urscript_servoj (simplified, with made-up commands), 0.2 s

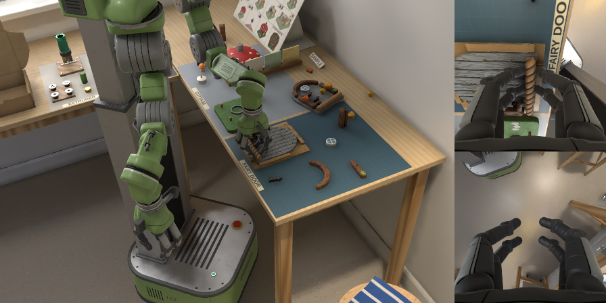R joints 66 -49 90 72 60 -148 9, 208 -478 888, 0 0 -100, 97 -24 0, 29, tips 18 -22 146, 18 23 147, -18 23 146, -18 -23 146. L joints -42 -54 74 81 135 126 -139, 275 23 794, 0 0 -100, -72 -69 0, 12, tips 18 14 146, 18 -14 146, -18 -14 146, -18 14 146. Torso joints 681. Base. Camera 726 -1140 1915, -32 67 -67, 93 37 -7
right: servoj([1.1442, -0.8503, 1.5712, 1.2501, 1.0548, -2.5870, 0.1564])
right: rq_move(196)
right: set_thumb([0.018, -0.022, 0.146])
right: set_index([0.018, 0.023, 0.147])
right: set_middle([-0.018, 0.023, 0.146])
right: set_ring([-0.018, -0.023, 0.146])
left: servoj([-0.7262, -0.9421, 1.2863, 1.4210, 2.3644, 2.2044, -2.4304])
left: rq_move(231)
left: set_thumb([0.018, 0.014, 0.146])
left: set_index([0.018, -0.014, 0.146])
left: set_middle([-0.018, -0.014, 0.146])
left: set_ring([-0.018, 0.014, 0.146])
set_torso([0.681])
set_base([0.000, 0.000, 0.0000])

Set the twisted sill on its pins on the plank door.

right: rq_move(195)
right: set_index([0.018, 0.023, 0.146])
right: set_middle([-0.018, 0.022, 0.146])
left: servoj([-0.7251, -0.9357, 1.2721, 1.4198, 2.3739, 2.1898, -2.4220])
left: rq_move(254)
left: set_thumb([0.018, 0.005, 0.143])
left: set_index([0.018, -0.001, 0.142])
left: set_middle([-0.018, -0.002, 0.141])
left: set_ring([-0.018, 0.002, 0.141])
set_base([0.000, 0.000, -0.0003])
